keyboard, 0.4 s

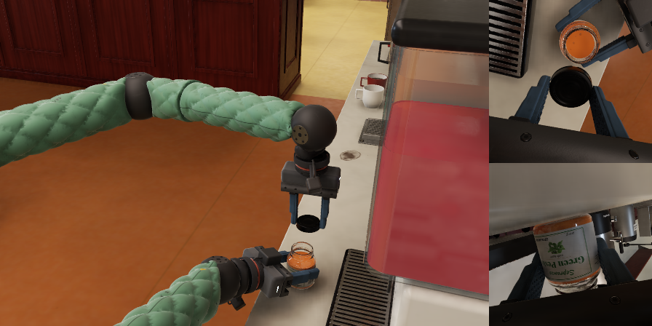R 119 697 839, 83 24 50, -52 0 85, 58. L 131 610 878, 2 100 0, -96 2 29, 49. Camera 738, 0 48 88, 100 0 0

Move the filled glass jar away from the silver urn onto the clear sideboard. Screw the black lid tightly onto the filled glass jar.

R> x10 L> a12 f10 s31 q15 x10
